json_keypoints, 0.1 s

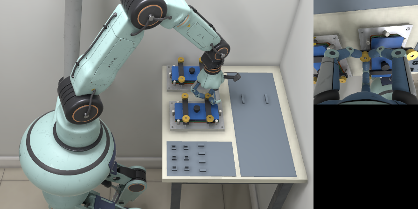R 388 161 49, 0 0 -100, -58 -82 0, 20, tips 0 -18 132, 15 7 132, -15 10 133. Base. Camera 194 -843 1209, 0 64 -77, 100 -1 -1
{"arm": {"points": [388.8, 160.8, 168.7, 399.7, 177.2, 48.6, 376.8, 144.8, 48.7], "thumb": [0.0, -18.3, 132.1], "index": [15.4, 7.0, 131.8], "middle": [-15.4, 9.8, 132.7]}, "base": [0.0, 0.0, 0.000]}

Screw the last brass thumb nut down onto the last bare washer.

{"arm": {"points": [388.8, 161.8, 168.7, 401.4, 180.7, 48.6, 375.1, 143.4, 48.7], "thumb": [0.0, -22.3, 132.1], "index": [18.4, 9.0, 131.8], "middle": [-18.4, 11.8, 132.7]}, "base": [-0.2, 0.0, 0.000]}
